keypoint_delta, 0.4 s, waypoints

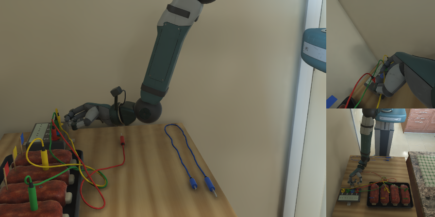R -273 370 956, -85 31 -43, -45 -2 89, 10, tips 17 29 106, 18 65 108, 6 43 74. Base. Camera 444, 0 32 95, 100 0 0

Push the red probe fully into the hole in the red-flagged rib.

R508465494547586516535575517t500500500i500500500m500500500 B500500500
